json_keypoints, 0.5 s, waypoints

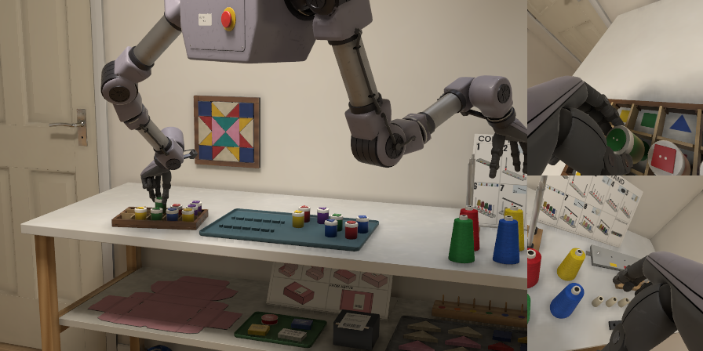R 575 -268 262, 0 0 -100, 100 0 0, 96, tips 15 -12 123, 26 105 124, 5 106 125, -16 106 122, -40 102 103. L 162 689 74, 0 0 -100, -2 -100 0, 30, tips 14 -23 124, 22 -69 126, 5 -68 125, -12 -42 56, -28 -39 51. Base. Camera -960 -1298 610, 60 78 -20, 79 -61 0
{"right": {"points": [575.4, -267.5, 382.4, 517.4, -267.6, 262.4, 633.4, -267.6, 262.4], "thumb": [15.0, -12.0, 123.1], "index": [25.9, 105.4, 124.4], "middle": [5.0, 106.3, 125.3], "ring": [-16.1, 106.2, 121.7], "little": [-39.7, 102.0, 103.2]}, "left": {"points": [162.2, 689.1, 193.9, 161.8, 664.1, 73.8, 162.7, 714.4, 73.9], "thumb": [14.4, -23.5, 124.4], "index": [22.4, -69.1, 125.6], "middle": [5.0, -68.4, 124.8], "ring": [-11.7, -42.4, 55.8], "little": [-27.5, -39.2, 51.2]}, "base": [0.0, 0.0, 0.000]}

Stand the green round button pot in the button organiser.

{"right": {"points": [575.5, -267.4, 382.5, 517.6, -267.4, 262.4, 633.6, -267.4, 262.5]}, "left": {"points": [162.1, 688.8, 171.9, 161.9, 671.3, 51.8, 162.6, 707.2, 52.0], "thumb": [16.1, -36.0, 121.6], "index": [21.5, -61.6, 123.8], "middle": [5.0, -64.3, 123.8], "ring": [-11.6, -42.1, 56.4], "little": [-27.3, -39.3, 51.1]}, "base": [0.0, 0.1, 0.000]}
